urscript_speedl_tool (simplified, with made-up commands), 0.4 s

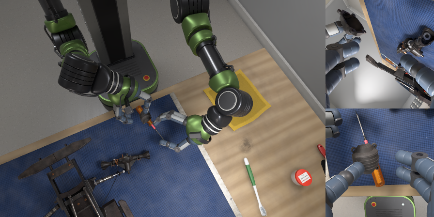R -43 615 219, 28 93 -25, -89 15 -42, 39, tips 0 -28 145, 12 28 147, -12 28 147. L 35 614 160, -88 47 6, 24 55 -80, 52, tips 0 35 145, 12 -34 147, -12 -34 147. Camera 722, 6 93 36, 100 -6 0

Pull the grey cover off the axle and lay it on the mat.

right: speedl(in_tool([0.009, -0.027, -0.005, 0.80, 0.48, -0.09]), a=5)
right: rq_move(175)
right: set_thumb([0.000, 0.000, 0.000])
right: set_index([0.000, 0.000, 0.000])
right: set_middle([0.000, 0.000, 0.000])
left: speedl(in_tool([0.054, -0.067, -0.049, 0.42, -0.62, -0.43]), a=5)
left: rq_move(150)
left: set_thumb([0.000, 0.000, 0.000])
left: set_index([0.000, 0.000, 0.000])
left: set_middle([0.000, 0.000, 0.000])
